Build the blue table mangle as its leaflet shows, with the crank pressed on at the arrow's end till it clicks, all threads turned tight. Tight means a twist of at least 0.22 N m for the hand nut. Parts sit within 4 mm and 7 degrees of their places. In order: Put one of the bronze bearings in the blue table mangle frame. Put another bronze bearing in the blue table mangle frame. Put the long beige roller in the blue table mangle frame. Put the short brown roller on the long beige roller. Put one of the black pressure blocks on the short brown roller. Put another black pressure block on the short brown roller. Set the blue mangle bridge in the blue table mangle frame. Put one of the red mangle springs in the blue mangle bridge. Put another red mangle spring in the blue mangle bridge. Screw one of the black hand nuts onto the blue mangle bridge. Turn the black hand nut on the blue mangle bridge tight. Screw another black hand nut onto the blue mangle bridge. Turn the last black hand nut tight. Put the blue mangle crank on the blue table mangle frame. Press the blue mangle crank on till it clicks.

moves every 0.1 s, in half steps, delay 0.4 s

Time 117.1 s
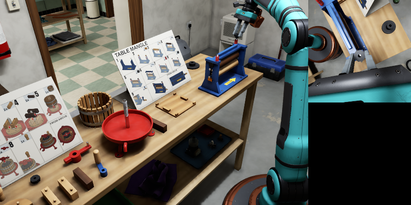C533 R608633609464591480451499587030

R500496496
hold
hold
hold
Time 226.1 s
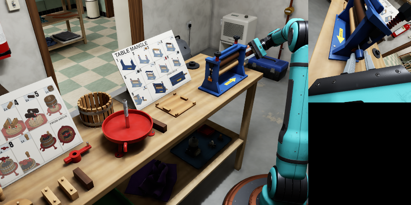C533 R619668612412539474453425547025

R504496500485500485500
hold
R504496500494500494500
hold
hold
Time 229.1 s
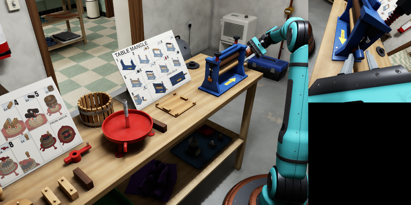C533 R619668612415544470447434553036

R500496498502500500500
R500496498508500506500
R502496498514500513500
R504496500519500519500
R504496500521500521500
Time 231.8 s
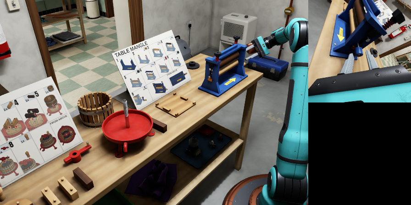C533 R624664614410537475456422544036

R516440503505500482500
R508466500
hold
hold
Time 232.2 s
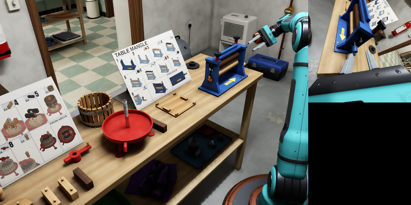C533 R633651617415548477447426542036

hold
hold
hold
hold
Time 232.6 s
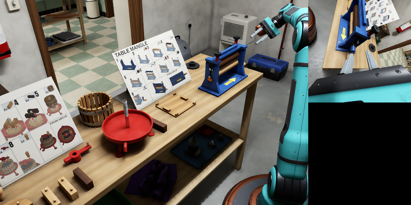C533 R635644617419555478441430541036

hold
hold
hold
hold
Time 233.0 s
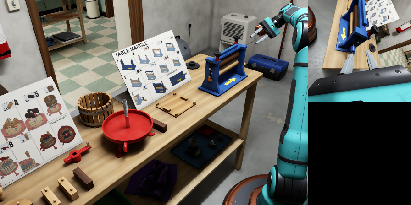C533 R635644617419555478441430541036

hold
hold
hold
hold
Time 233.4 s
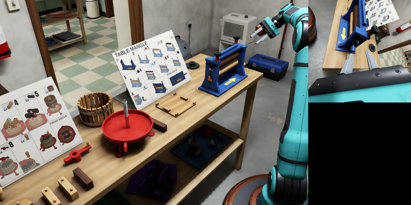C533 R635644617419555478441430541036

done
